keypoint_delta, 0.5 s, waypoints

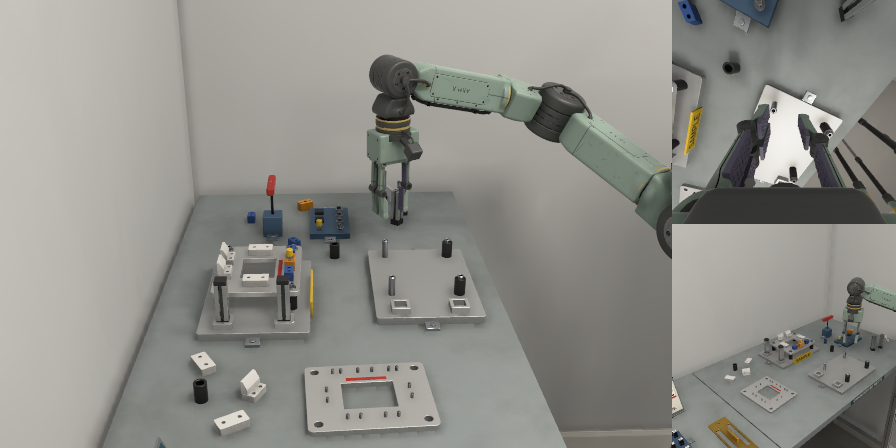R 102 551 1341, 1 100 0, 89 -1 45, 36. Base. Camera 669, 0 40 92, 100 1 0

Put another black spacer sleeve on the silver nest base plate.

R400546511499499502498500503
